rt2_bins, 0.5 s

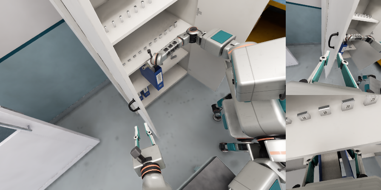R 825 -479 683, 40 -48 -78, -77 -64 0, 96. L 783 192 1092, 27 -82 -50, -95 -31 0, 30. Camera 660 323 1689, 18 -44 -88, -98 -2 -19

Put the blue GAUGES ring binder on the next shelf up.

0 96 165 128 112 115 127 84 128 128 128 128 128 128 203
